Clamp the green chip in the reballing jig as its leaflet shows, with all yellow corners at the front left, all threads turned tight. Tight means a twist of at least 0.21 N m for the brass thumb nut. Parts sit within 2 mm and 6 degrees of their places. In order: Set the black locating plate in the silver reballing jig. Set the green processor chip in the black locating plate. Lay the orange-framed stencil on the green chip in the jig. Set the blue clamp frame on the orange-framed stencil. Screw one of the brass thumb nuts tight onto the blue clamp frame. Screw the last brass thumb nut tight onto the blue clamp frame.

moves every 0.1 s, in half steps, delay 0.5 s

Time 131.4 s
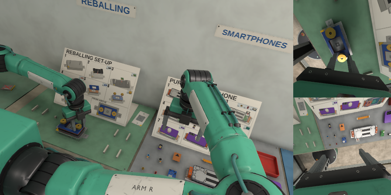C539 R544641375500600499594500467110e545582281 L443691419500600501572499569035e356629453

L498498498500600500500
L498498500500618500500e504490499
L498498500500620500500
L498498500500618500500
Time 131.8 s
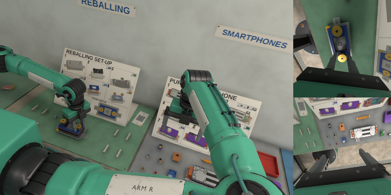C539 R544641375500600499594500467110e545582281 L443691419500600500564500577035e356629453

L498498500500618500500
L500498500500618500500
L500498500500618500500e506490499
L500498500500620500500
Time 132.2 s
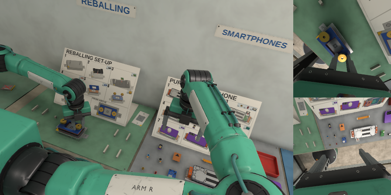C539 R544641375500600499594500467110e545582281 L443691418500600500596500529027e356628453

L500498500500618500500
L502500500500618500500
L502500500500618500500
L502500498500620500500e506492499
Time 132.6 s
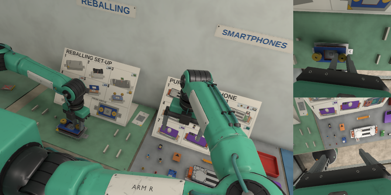C539 R544641375500600499594500467110e545582282 L442691419500600500582500443027e356627453

L502500498498618500500
L502500498498618500500
L501500496498618500500
L501500496498620500500
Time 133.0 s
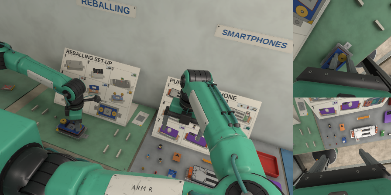C539 R544641375500600499594500467110e545582282 L442691419500600500519500402027e356625453

L499500496498614500500
L498498500500480500500
L498498502502430500500
L498498500
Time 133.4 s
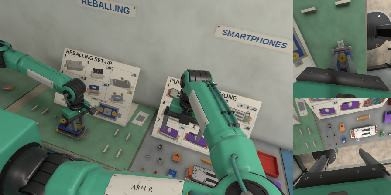C539 R544641375500600499594500467110e545582281 L442691419500600501427500432027e356623453

hold
hold
L500498498500514498500
L499498496498526498500
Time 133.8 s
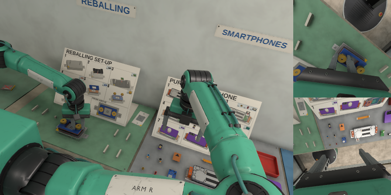C539 R544641375500600500594500467110e545582281 L442691419500600500401500489028e357624453

L499498496498520498500
hold
hold
L500498498500502500511
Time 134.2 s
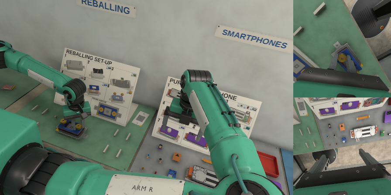C539 R544641375500600499594500467110e545582281 L442691419499600501408500460027e357624453

hold
hold
hold
hold
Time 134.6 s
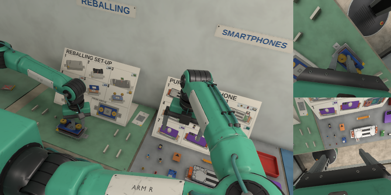C539 R544641375500600499594500467110e545582281 L443691419500600500404500471027e356624453

hold
L496488499
L496474499
L496454499
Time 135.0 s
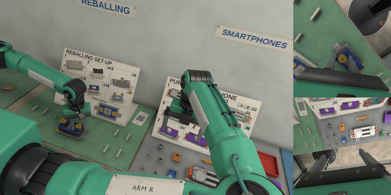C539 R544641375500600499594500467110e545582281 L443691418500600500404500472038e357624453

L493436497
L482432491
L469436480
L449446471
L434452464e456466501
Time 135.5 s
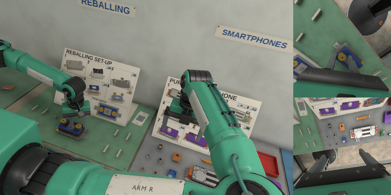C539 R544641375500600499594500467110e545582281 L443688418500600500404500472038e356623453

L431458462
L440464467500500500500
L456474474
L473484484
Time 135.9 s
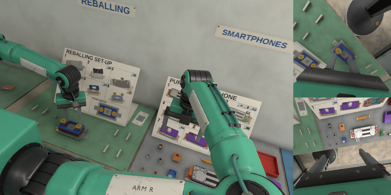C539 R544642375500600499594500467110e545582281 L438673416500600500404500472038e353615453

L487492492
hold
hold
hold
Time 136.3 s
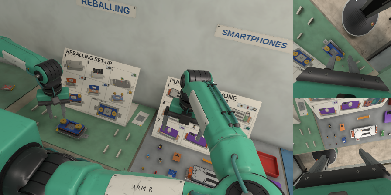C539 R544641375500600499594500467110e545582281 L425665408501600500404501472038e343609453

hold
hold
hold
hold
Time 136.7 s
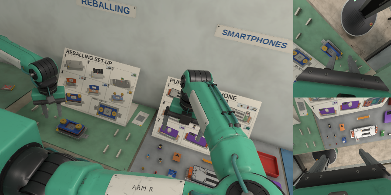C539 R544642375500600499594500467110e545582282 L423663407500600500404500472038e341608453

hold
L496498499
hold
hold
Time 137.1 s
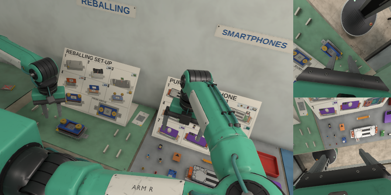C539 R544641375500600499594500467110e545582281 L423664407500600500404500472038e341608453

hold
hold
hold
hold
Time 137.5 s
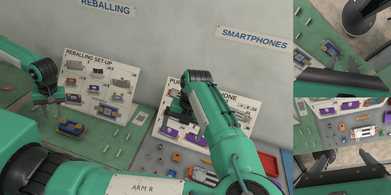C539 R544641375500600499594500467110e545582281 L423664407500600500404500472038e341608453

done
